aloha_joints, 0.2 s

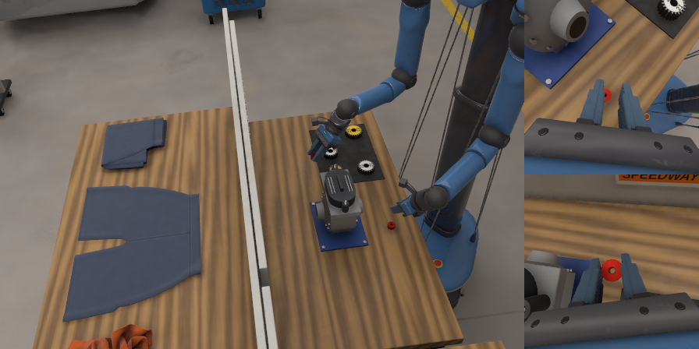R joints -3 -7 107 -11 -65 -162, 524 -234 201, 58 -15 -80, -24 -97 1, 29. L joints 6 -2 87 39 -90 83, 419 109 123, 1 -63 -78, -100 -1 0, 24. Torso joints 842. Base. Camera 1453 851 1582, -37 -59 -72, -80 59 -7
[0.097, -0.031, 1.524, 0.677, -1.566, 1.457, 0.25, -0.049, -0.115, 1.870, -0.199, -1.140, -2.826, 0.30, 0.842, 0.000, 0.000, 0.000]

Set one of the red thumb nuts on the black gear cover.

[0.098, -0.031, 1.524, 0.677, -1.566, 1.456, 0.25, -0.166, -0.130, 1.979, -0.225, -1.242, -2.791, 0.00, 0.842, 0.000, 0.000, 0.000]
